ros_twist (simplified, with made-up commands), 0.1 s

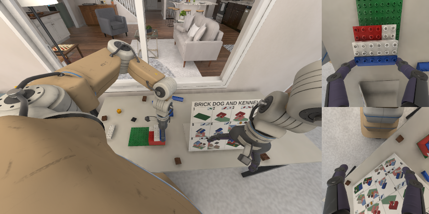R 344 -40 244, 0 0 -100, 0 100 0, 126, tips 0 -74 146, 0 74 147. L 313 251 87, 0 0 -100, 73 68 0, 89, tips 0 54 146, 0 -51 146. Base. Head 42 48. Camera 80 54 643, 49 45 -75, 67 -74 0

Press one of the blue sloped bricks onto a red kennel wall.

right_twist: {linear: {x: 0.000, y: 0.000, z: 0.000}, angular: {x: 0.00, y: 0.00, z: 0.00}}
right_gripper: {position: 0.126}
right_thumb: {thumb_x: 0.000, thumb_y: 0.000, thumb_z: 0.000}
right_index: {index_x: 0.000, index_y: 0.000, index_z: 0.000}
left_twist: {linear: {x: 0.004, y: 0.002, z: 0.034}, angular: {x: 0.00, y: 0.00, z: 0.00}}
left_gripper: {position: 0.078}
left_thumb: {thumb_x: 0.000, thumb_y: 0.110, thumb_z: 0.000}
left_index: {index_x: 0.000, index_y: -0.151, index_z: 0.009}
cmd_vel: {linear: {x: 0.000, y: 0.000}, angular: {z: 0.00}}
head: {pan: 0.00, tilt: 0.00}
